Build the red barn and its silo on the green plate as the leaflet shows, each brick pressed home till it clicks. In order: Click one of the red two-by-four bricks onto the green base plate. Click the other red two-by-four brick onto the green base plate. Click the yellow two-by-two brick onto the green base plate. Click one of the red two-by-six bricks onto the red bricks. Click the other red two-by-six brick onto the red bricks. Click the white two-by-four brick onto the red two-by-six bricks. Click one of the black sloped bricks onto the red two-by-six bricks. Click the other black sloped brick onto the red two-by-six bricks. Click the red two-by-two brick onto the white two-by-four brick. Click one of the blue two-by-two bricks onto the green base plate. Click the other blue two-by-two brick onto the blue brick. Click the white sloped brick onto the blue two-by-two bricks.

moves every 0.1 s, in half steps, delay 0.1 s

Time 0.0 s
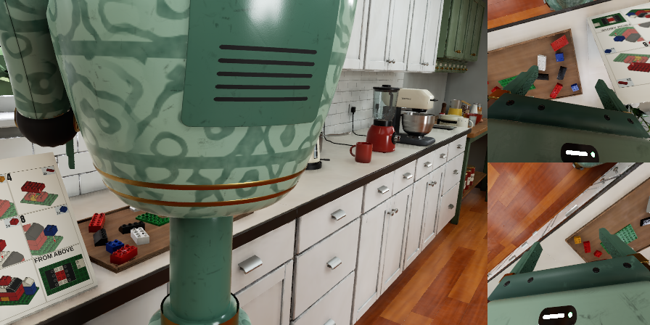C513 R515553546500600499411499455110e517516477 L420556488500600499411499455110e423520419

hold
B501498500
B503493500
R502500501 B506486501
B510478501
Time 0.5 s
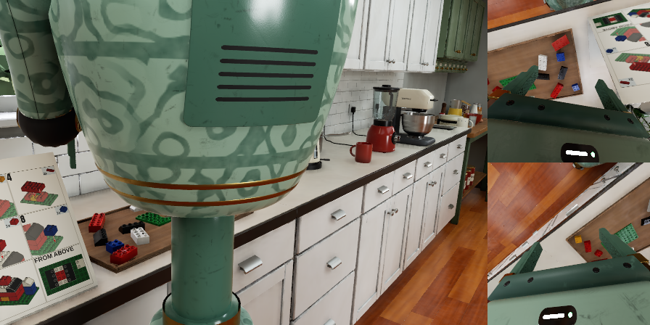C513 R516552547500600500411500455110e518516478 L421556490500600499411500455110e424520420

B513471501
B515465502
B518460502
L501498498 B520454502
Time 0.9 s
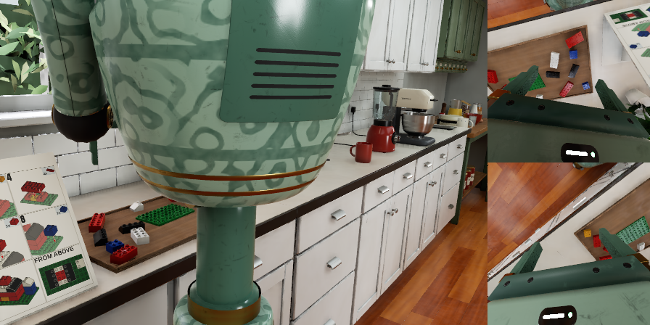C513 R526553560500600499411499454110e526516488 L430557502500600499411499454110e432520430

B522449503
B524445503
B526442503
B527439503
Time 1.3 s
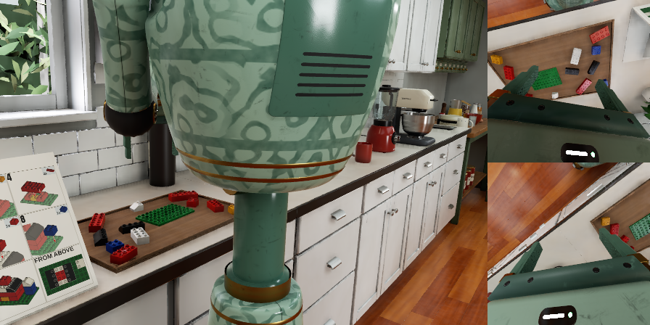C513 R540553580500600499411499453110e541516508 L446556521500600499411500454110e448520449

B528437503
B528437503
B528437503
B528437503
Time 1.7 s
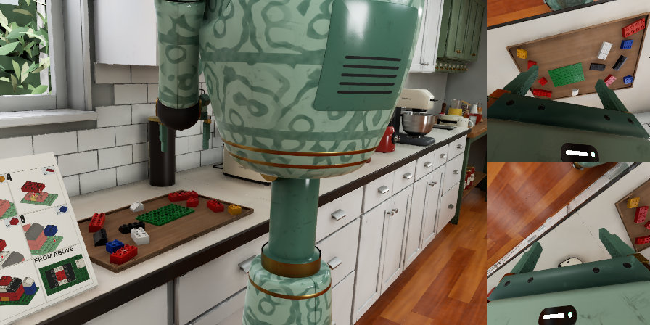C513 R558553604500600499412499453110e559516531 L464556544500600499412499453110e466520472

B527439503
B526441503
B524444503
B522449502
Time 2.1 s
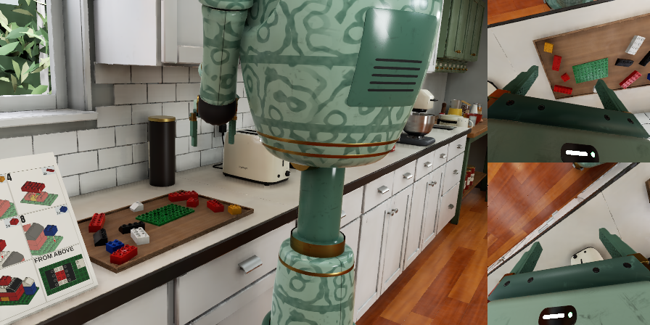C513 R575553628500600499412499452110e577516555 L481556567500600499412499452110e485520495

B521454502
R497498497 B519459502
B516464502
B512471501
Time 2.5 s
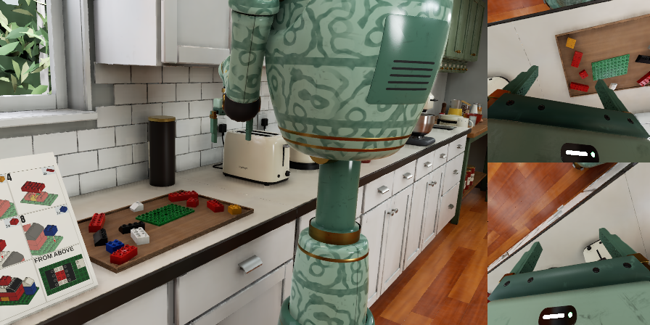C513 R587553645500600499413499451110e590516574 L494556584500600499413499451110e498520513

B510478501
B507485501
B503492500
hold
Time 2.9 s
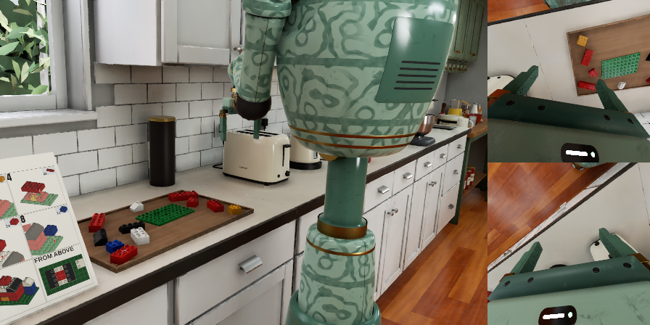C513 R593553653500600499413499451110e597516583 L499556591500600499413499451110e505520521

hold
hold
hold
hold
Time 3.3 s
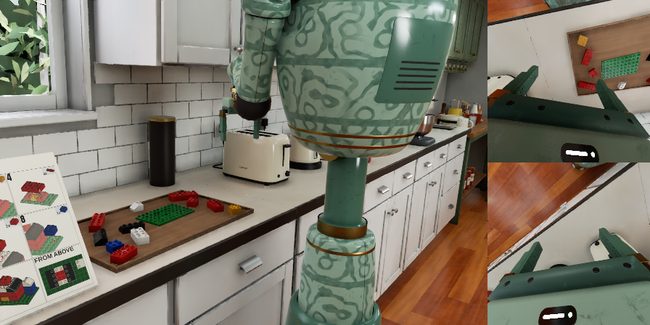C513 R592553653500600499413499451110e597516583 L499556591500600499413499451110e506520522

R500502500 L500502500
R501510498e475504497 L499510497e500510500
R501520498e460512497 L499522497e502524501
R498532499e461524497 L500532500e502536501
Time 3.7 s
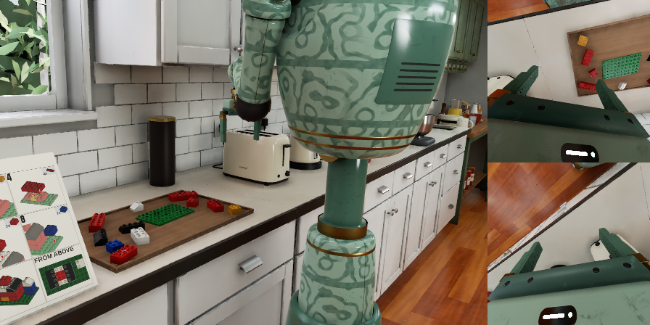C513 R593555653499600499413499451110e595516583 L499558591500600499413499451110e505521522

R499542502e466528497 L502542501e497540501
R502552501e470530497 L502550501e495542497
R501548498e478532499 L500548500e495540497
R499542497e483534499 L498542499e498540499
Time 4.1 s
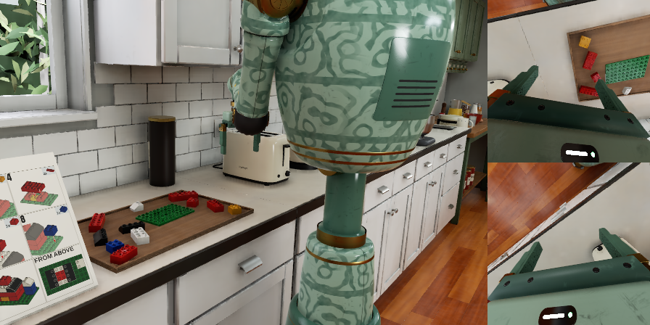C513 R592565653499600499413499451110e587522583 L499568591500600499413499451110e505529522

R500536500e487534500 L499538497e500540500
R500538500e487534500 L501540498e500540500
R501538498e487534500 L500538500e502540501
R501538498e488534501 L500538500e502540501
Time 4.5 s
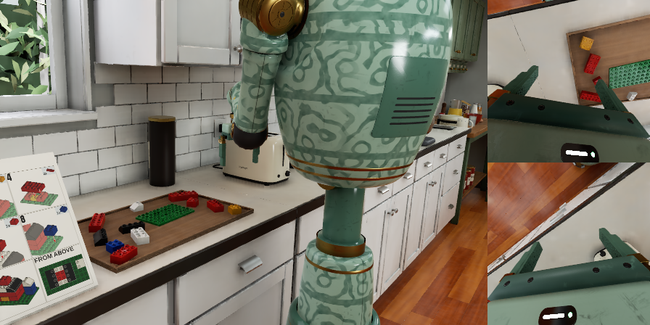C513 R592574653499600499413499451110e584530582 L499578591500600499413499451110e505538521

R500536500e490534502 L500536500e502540501
R500536500e490534502 L501538498e500540500
R500538500e488534501 L500538500e500540500
R501538498e488534501 L500538500e501540503
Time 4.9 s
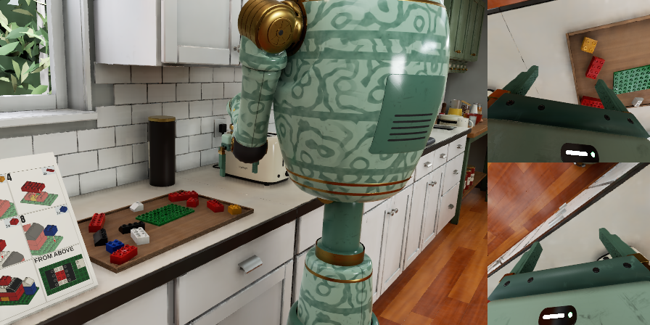C513 R592583653500600499413499451110e581538583 L499586591500600499413499451110e505547521

R501540498e490534502 L500538500e501540503
R500540500e490534502 L501538498e500540500
R500536500e488532503 L501536498e500540500
R500534500e488532503 L500536500e502540501
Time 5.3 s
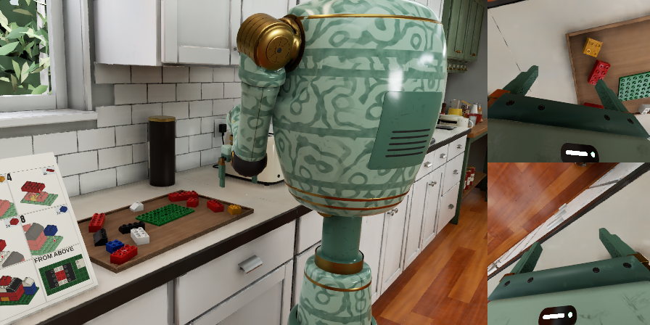C513 R592592653500600499413499451110e579545583 L499595591500600499413499451110e505556522

R501532498e488532503 L500534500e505540504
R501524498e482528505 L500524500e509538504
R500512500e485514504 L501512498e507524503
Re492500503
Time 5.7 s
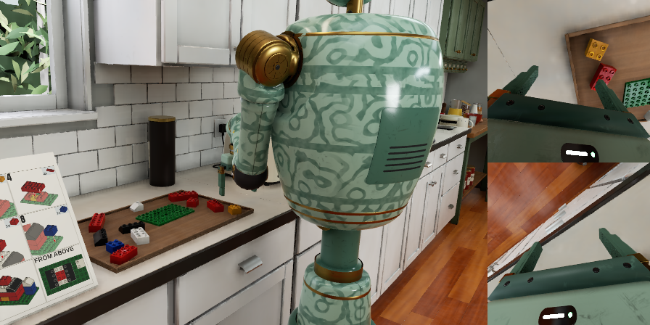C513 R593598653499600499413499451110e576552583 L499601591500600499413499451110e506565522

hold
hold
L500500500
hold
L487500494500500500479
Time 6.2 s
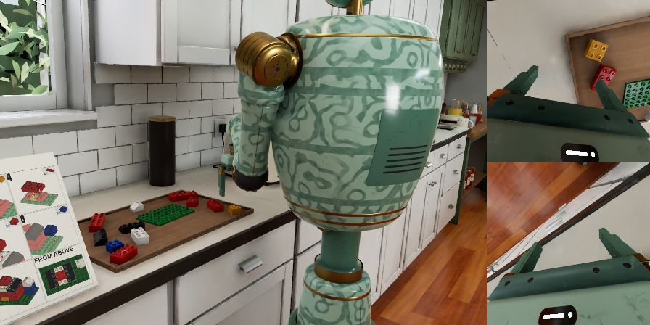C513 R593598653500600499413499451110e575552584 L499601591500600499413499451110e506566522

L465500481500502500500
L444502469503504499460
L429502462503506499469
L435502465500506500482
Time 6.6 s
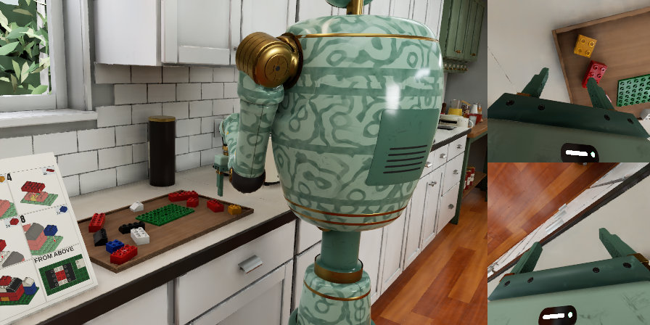C513 R593598653500600499413499451110e575552584 L492601587500600500412500452064e503567519

L454502476
L474500485
L490500493
hold
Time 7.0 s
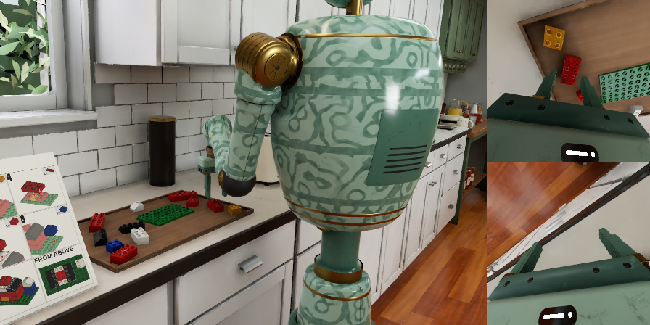C513 R593598653500600499413499451110e575552584 L481602582500600500411500455046e498568515

hold
hold
hold
L500518500
L502536501
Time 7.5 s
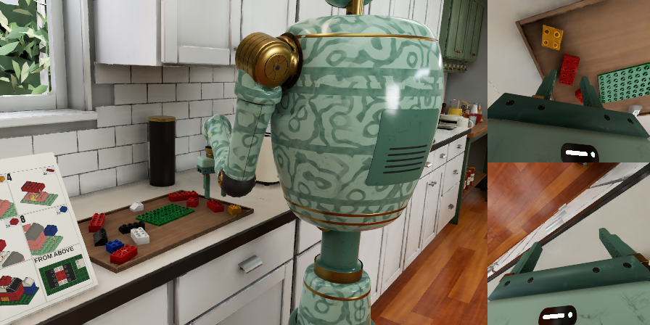C513 R593598653500600499413499451110e575552584 L481602582500600500411500455046e498568515

L501538498
L501532498
L500518500
L500504500
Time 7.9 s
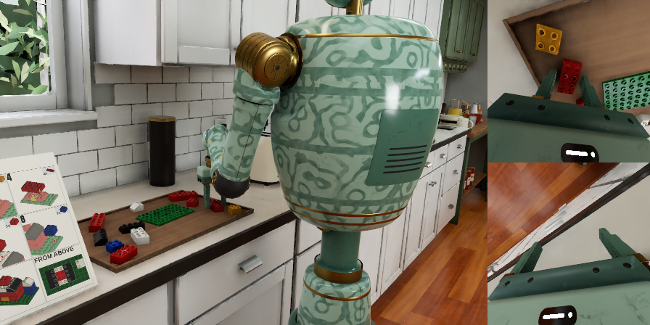C513 R592598653500600499413499451110e575552584 L481610582500600500411500455046e494568512

hold
L501500498500500500460
L501500498500500500460
L500500500500500500469
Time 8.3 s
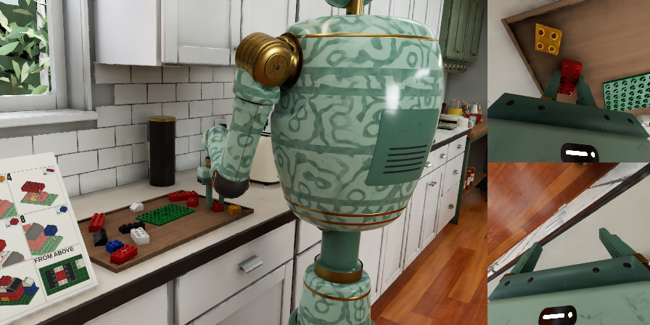C513 R593598653500600499413499451110e575552584 L481610582500600500411500455030e494568512

L500498500
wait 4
L500480500e498500504
L496462498500498500500
L476458489500490500500
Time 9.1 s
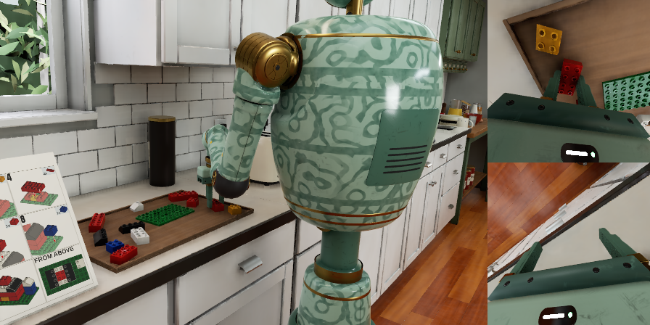C513 R593598653500600499413499451110e575552584 L481609582500600500411500455030e494568512

L455462479500480500500
L433478469498472499500
L420494464498466499500
L413500464499462502500
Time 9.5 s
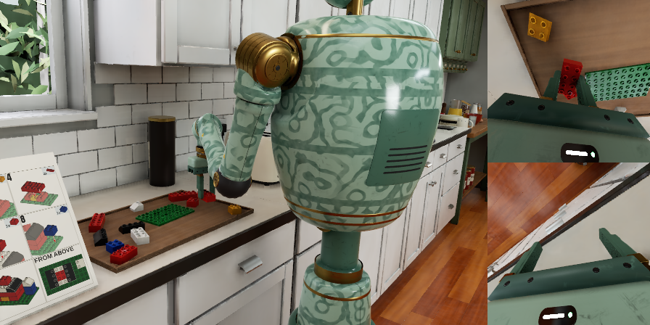C513 R593598653500600499413499451110e575552584 L472601577501600500418501443030e494568513

L414500462499464502500
L420502463500466500500
L430506469500470500500
L454514481499480502500
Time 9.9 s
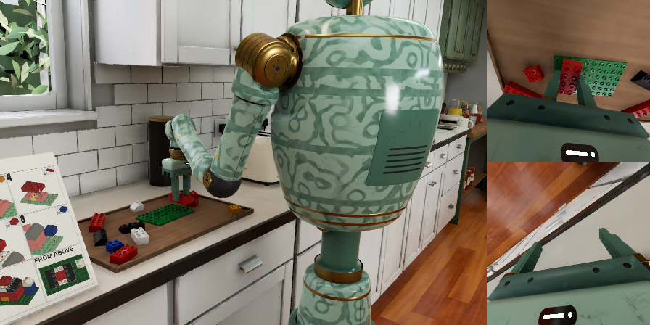C513 R593598653500600499413499451110e575552584 L453601569501600500437500422030e488567510

L478518490501490503500
L495512496
hold
L500500500
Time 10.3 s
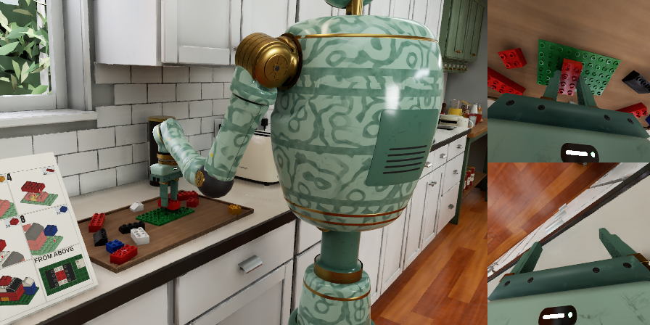C513 R592598653500600499413499451110e575552584 L446605567500600500445500416030e484567507

hold
hold
hold
hold
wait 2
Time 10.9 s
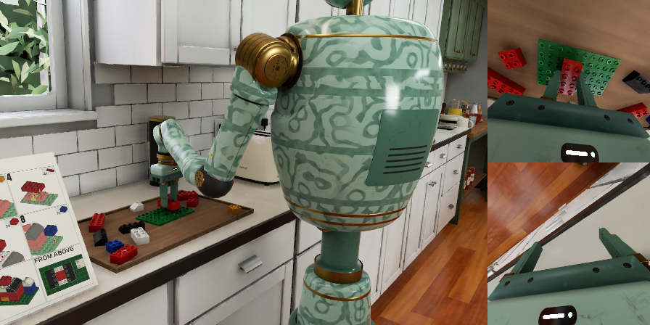C513 R593598653500600499413499451110e575552584 L446605567500600500445500417030e484567507

L503506499
L504512500
L503512499
L502510501
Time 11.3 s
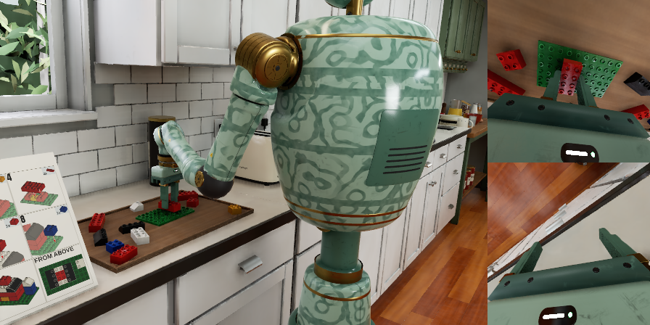C513 R593598653500600499413499451110e575552584 L447606567500600500445500417030e484567507

L502508501
L500506500
L499510497
L499518497
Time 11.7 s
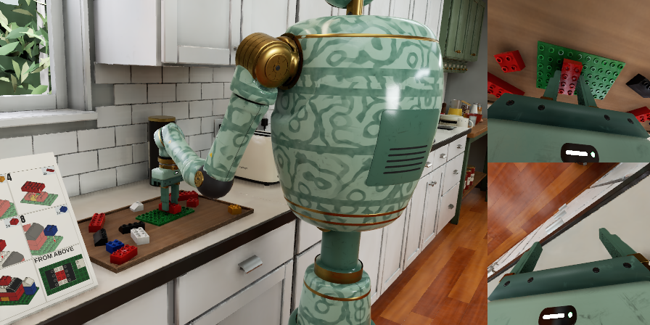C513 R593598653500600499413499451110e575552584 L447608567500600500445500417030e483567506

L499526497
L499532497
L499534497
L499532497
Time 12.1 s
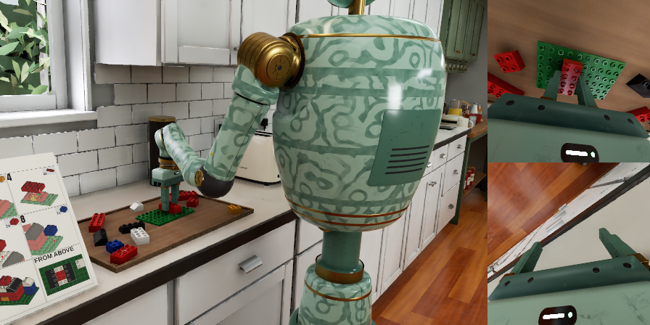C513 R593598652499600500413499451110e575552584 L447608567499600501445500417031e483567506

L499520497
L499510497
L499508497
hold
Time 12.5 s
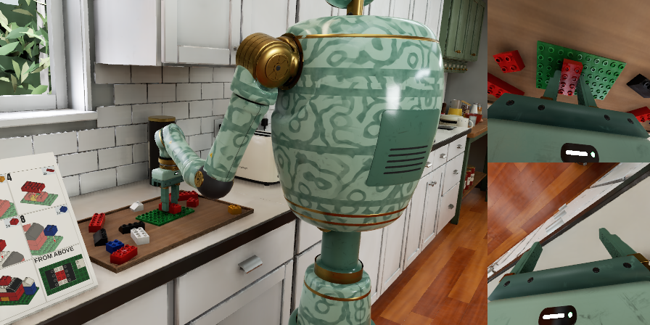C513 R593598653500600499413499451110e575552584 L447608567499600500445500417030e483567506

hold
L502500496
L502494496
L500492500
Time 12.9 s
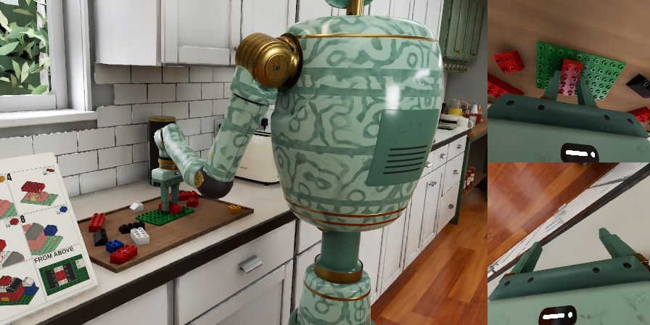C513 R592598653500600499413499451110e575552584 L447608567500600500445500417030e484567506

hold
hold
hold
hold
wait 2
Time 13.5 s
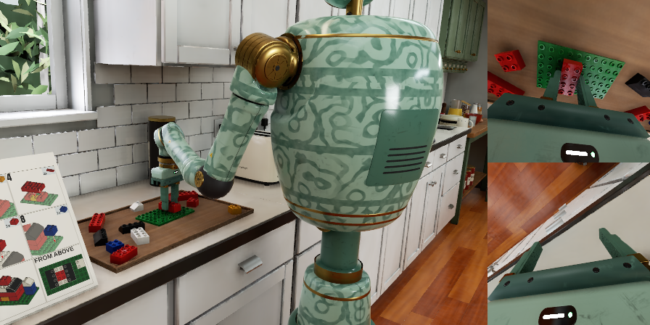C513 R592598653500600499413499451110e575552584 L447607567500600500445500417030e484567506

hold
L501502498
L499504497
L499506497
L501506498
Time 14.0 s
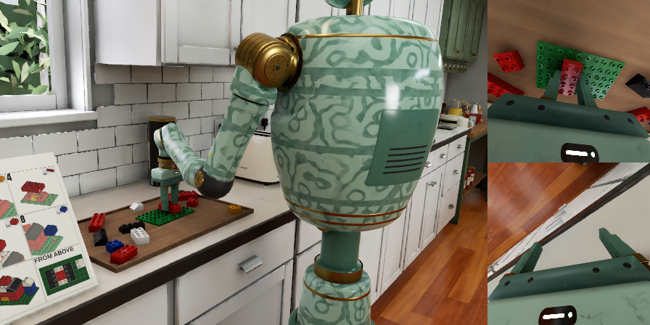C513 R593598653500600499413499451110e575552584 L447608567500600500445500417030e484567506

L500510500
L500516500
L500524500
R497500501 L500530500
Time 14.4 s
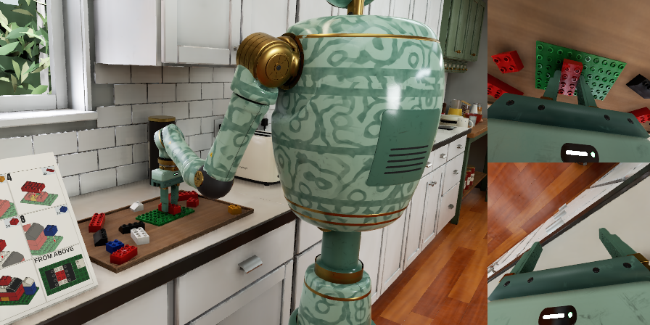C513 R593598652499600500413499451110e575552584 L447609567499600500445500417030e483567506

L501526498
L501524498
L501514498e495500491
L501506498
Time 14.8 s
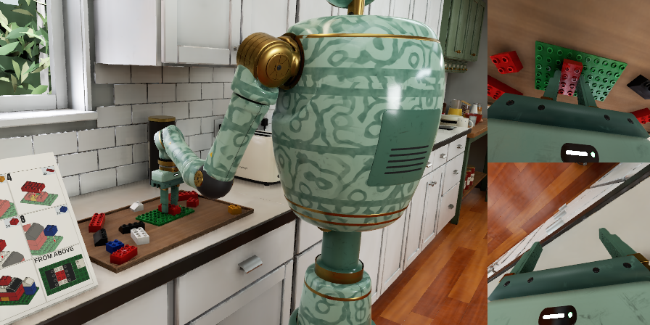C513 R593598652499600499413499451110e575552584 L447609567499600500445500417030e483567506

L501502498
hold
hold
L500502500498500499513
hold
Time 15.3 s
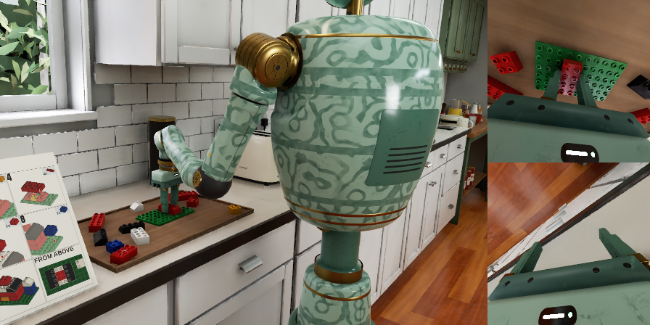C513 R593598653500600499413499451110e575552584 L447609567499600500445500417030e483567505

hold
hold
hold
hold
L501482498
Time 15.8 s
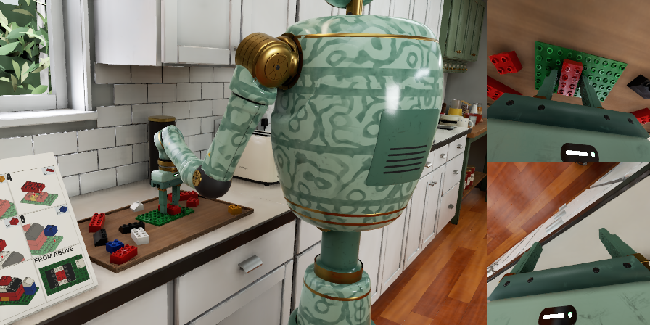C513 R592598653500600499413499451110e575552584 L447610567500600499445499417043e482567505

L501460498
L500442491
L497436479501498498505
L491454449500496500500e518508495
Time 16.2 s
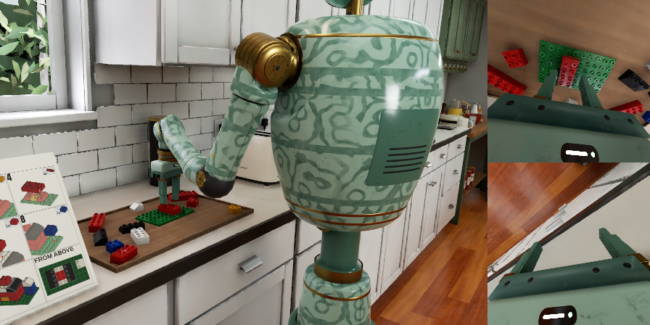C513 R592598653500600499413499451110e575552584 L447600565500600500445500417045e485567507

L484480422498494499505e474504428
L482494403498494499500e443494382
L480500396498492499505e444482370
L482504397498492499500e453472370
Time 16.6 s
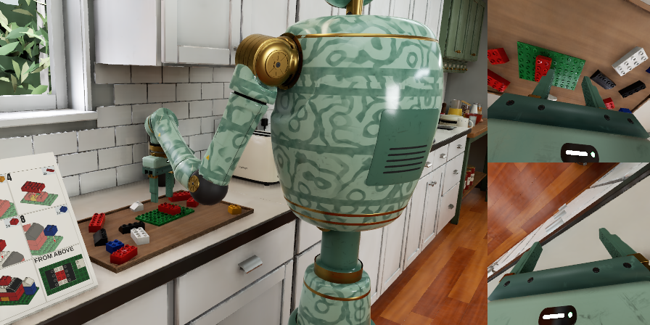C513 R592598653500600499413499451110e575552584 L443595548499600500449500414058e481567495

L483504399499492497505e464462375
L483502399499492497500e476456382
L481502400500492500505e500466401
L481502400500492500500e525482423
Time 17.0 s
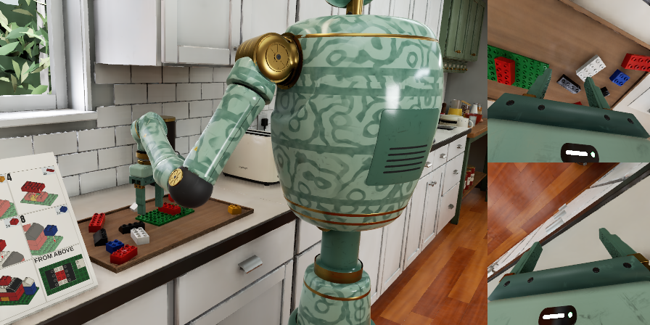C513 R593598653500600499413499451110e575552584 L439596526500600500454500411068e473560467

L481502400498494499505e538490438
L481504400498494499500e543492447
L481506400500492500504e545492455
L482508406500492500500e545496466
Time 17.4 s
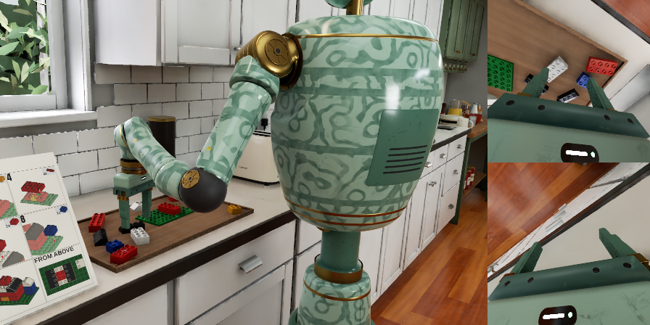C513 R593598653500600499413499451110e575552584 L435596504500600501459501409077e481557453

L485514414497492501500e540500477
L490522442e532506493
L495528473e521512508
L498520490
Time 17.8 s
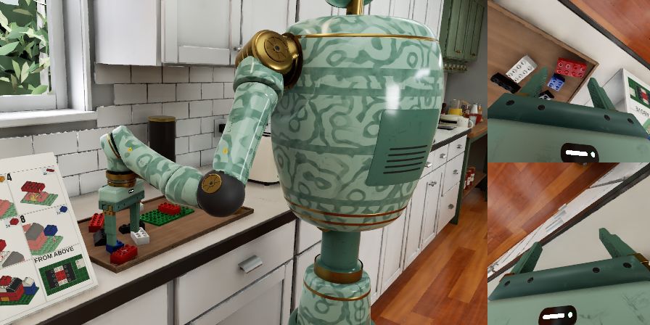C513 R593598653500600499413499451110e575552584 L432600488500600500463500407077e490557447

hold
hold
L502500501
hold
hold
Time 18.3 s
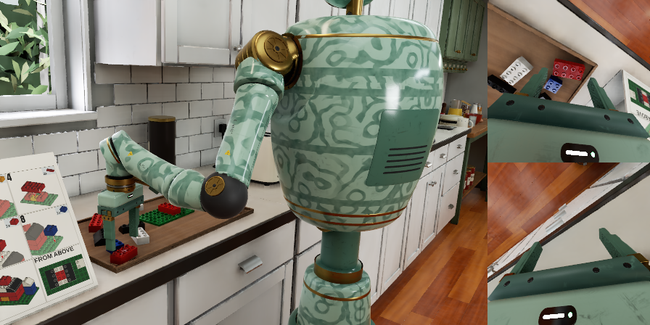C513 R592598653500600499413499451110e575552584 L432602487500600500463500407077e491558448

hold
L502514501500498500500
L503530499
L503534499
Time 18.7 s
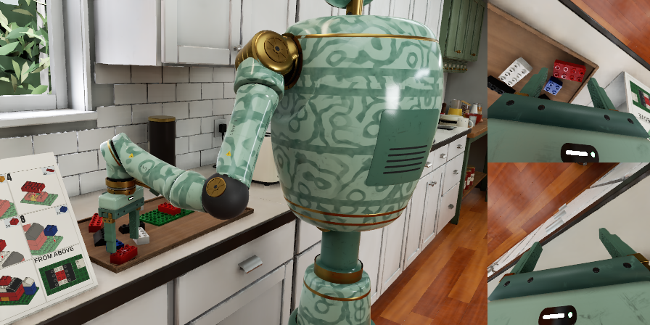C513 R592598653500600499413499451110e575552584 L432604487500600500464500407077e492559449

L502530501
L500516500
hold
hold
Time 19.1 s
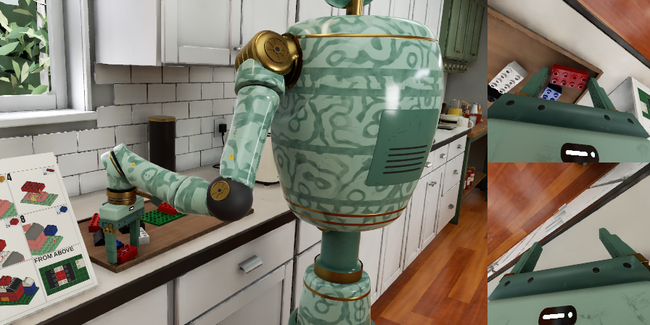C513 R592598653500600499413499451110e575552584 L432609487500600500464500407077e494560451

L500500500500500500460
L500500500500500500460
L500500500500500500460
L501500498500500500490
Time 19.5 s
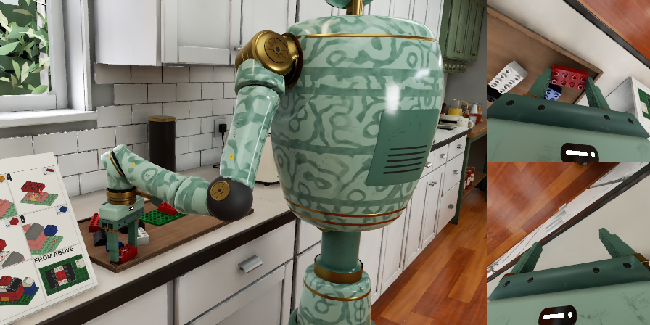C513 R592598653500600499413499451110e575552584 L432609487500600500464500407062e494560451

L503500499500500500490
L502500501500500500490
L500500500
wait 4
L500480500e498498499
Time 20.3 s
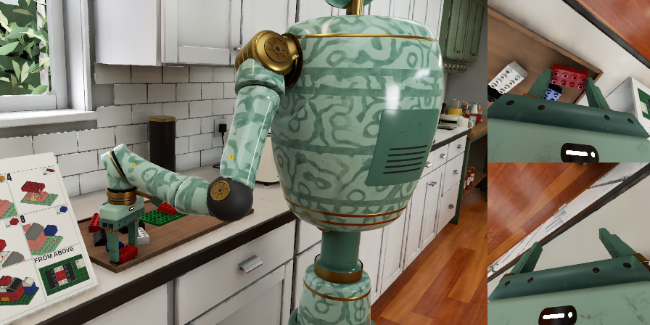C513 R593598653500600499413499451110e575552584 L432609487500600500464500407062e494560451

L502462505500504500500
L505458531500526500500
L506462562500550500500
L508476587500566500500e450496523
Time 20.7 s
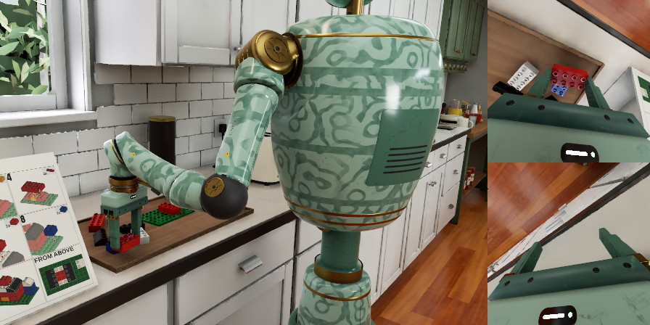C513 R593598653500600499413499451110e575552584 L433602492499600500451499413062e491559450

L508490601501578498500e449506542
L509494604501582498500e449508551
L511496604502582501500e451506557
L511496604502582501500e456506565
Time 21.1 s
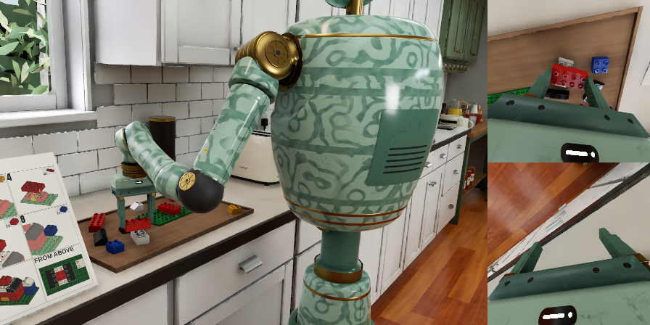C513 R592598653500600499413499451110e575552584 L434600514500600499411500455062e479559458

L510496606502582501500e461506574
L510496606502582501500e467506580
L510496606502582501500e473506585
L509500599502578501500e482504585
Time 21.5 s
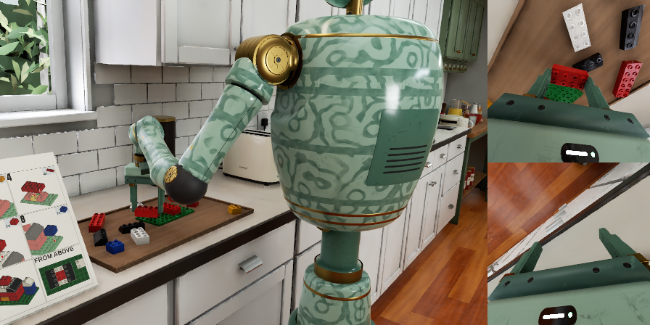C513 R592598653500600499413499451110e575552584 L437599538500600499402500518062e470560474

L508508587503566499500e493502576
L506522554503540499500
L502532519502514501500
L501522503
